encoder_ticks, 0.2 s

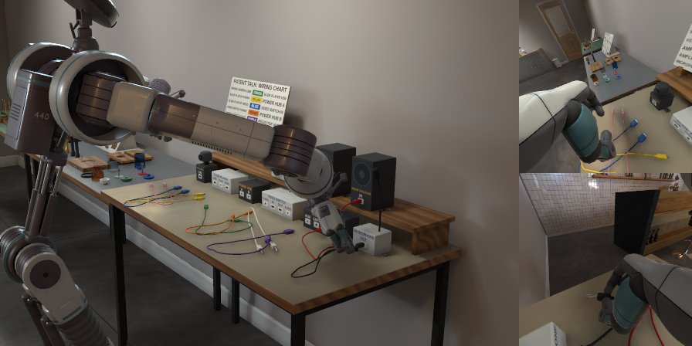R joints 88 44 -101 86 -128 105 15, 705 -426 843, 39 -36 -85, -70 -71 -2, 0, tips 23 42 133, 27 70 136, 9 54 86. L joints 125 78 -122 123 -129 95 -37, 573 512 1036, 25 0 -97, 0 -100 0, 20, tips 24 -30 134, 25 -87 135, 8 -54 93. Torso joints 523. Base. Camera -589 -1731 1571, 57 78 -26, 81 -59 0
3051,2546,898,3031,593,3245,2215,0,23,42,133,27,70,136,9,54,86,3466,2934,658,3451,575,3127,1623,20,24,-30,134,25,-87,135,8,-54,93,523,0,0,2048

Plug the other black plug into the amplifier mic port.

3060,2570,892,3136,565,3234,2210,0,28,68,117,33,45,118,9,54,82,3466,2934,658,3451,575,3128,1623,20,24,-30,134,25,-87,135,8,-55,93,523,0,0,2048
